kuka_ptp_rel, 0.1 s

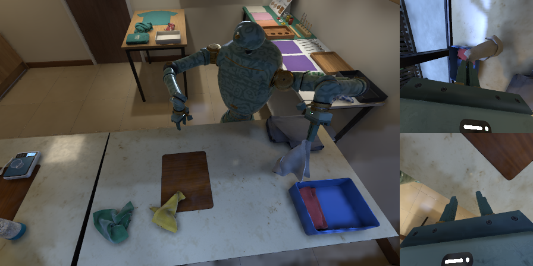R joints 98 28 -86 86 123 -112 -1, 563 -134 148, 0 0 -100, 100 9 0, 44. L joints 53 107 -12 124 125 -108 2, 407 482 367, 46 27 -85, -72 -44 -53, 4. Torso joints 240. Base. Camera 1045 393 981, -48 -38 -79, -62 79 -1

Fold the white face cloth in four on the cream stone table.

R: PTP_REL {A1 0.09, A2 0.06, A3 -0.01, A4 0.16, A5 0.06, A6 -0.03, A7 0.12}
L: PTP_REL {A1 5.73, A2 -3.18, A3 -5.20, A4 1.01, A5 -1.56, A6 -2.75, A7 2.21}
L: GRIP(1.7)
